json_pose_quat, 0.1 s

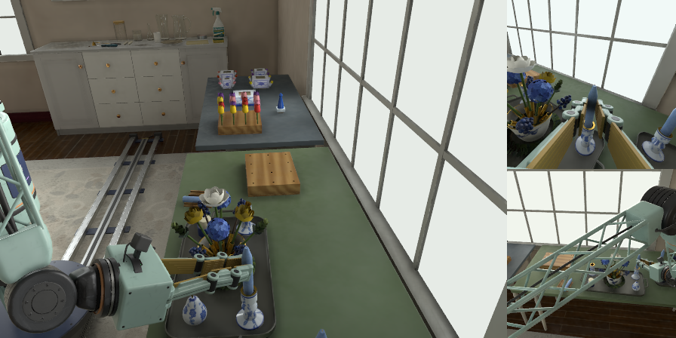R 832 -540 164, 83 45 -34, 48 -88 0, 19. Base. Camera 847 -1096 689, 4 88 -48, 100 -6 -3
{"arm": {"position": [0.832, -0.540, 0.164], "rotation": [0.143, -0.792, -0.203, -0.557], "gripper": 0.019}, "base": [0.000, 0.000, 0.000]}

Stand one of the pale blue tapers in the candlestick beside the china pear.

{"arm": {"position": [0.833, -0.540, 0.155], "rotation": [0.142, -0.793, -0.202, -0.557], "gripper": 0.011}}
